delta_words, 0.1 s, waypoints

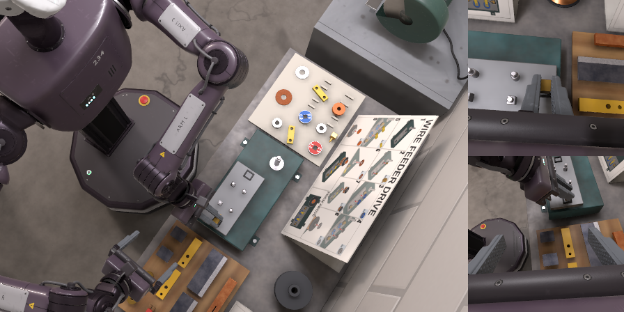R -198 1199 42, 45 69 56, 78 0 -62, 110. L -54 1308 129, 56 74 -38, -57 0 -83, 13. Base. Camera 1401, 0 97 23, 100 0 0

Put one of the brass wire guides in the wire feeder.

R right 0 tipaway 0 L down 2 tipaway 0 close 13 B500500500
